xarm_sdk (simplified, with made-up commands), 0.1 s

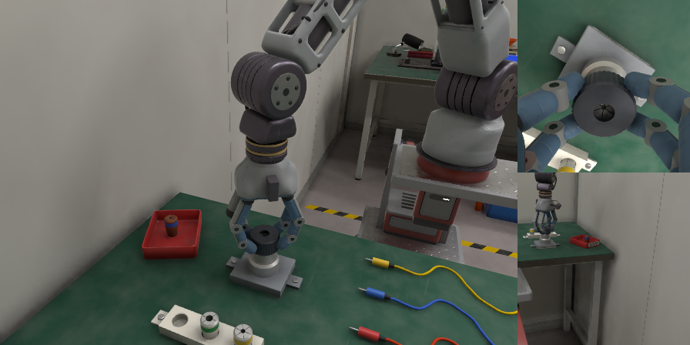R 767 -312 842, 0 0 -100, -56 83 0, 29, tips 20 -22 146, 18 23 146, -18 24 146, -18 -23 146. Base. Camera 1200 -150 1213, -82 -33 -48, -38 93 1
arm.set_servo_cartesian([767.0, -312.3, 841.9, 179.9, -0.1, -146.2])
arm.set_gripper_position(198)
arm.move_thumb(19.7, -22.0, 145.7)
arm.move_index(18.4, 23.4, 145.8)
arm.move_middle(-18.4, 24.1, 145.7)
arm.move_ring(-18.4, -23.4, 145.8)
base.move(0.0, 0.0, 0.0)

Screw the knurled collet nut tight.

arm.set_servo_cartesian([767.0, -312.3, 843.0, 179.9, -0.1, -173.1])
arm.set_gripper_position(97)
arm.move_thumb(18.9, 1.9, 135.0)
arm.move_index(18.4, -12.6, 127.9)
arm.move_middle(-18.4, -11.3, 128.6)
arm.move_ring(-18.4, 13.6, 127.7)
base.move(0.0, 0.2, 0.0)
